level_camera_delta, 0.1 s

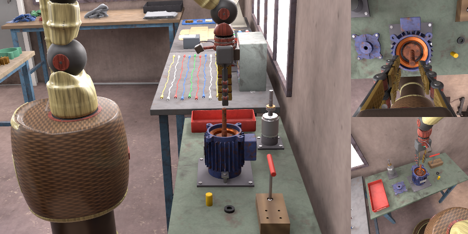R 136 514 1371, 0 100 1, -9 1 -100, 36. Base. Camera 796, -2 39 92, 100 5 0

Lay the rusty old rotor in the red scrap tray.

R496502495499500501500 B500500500
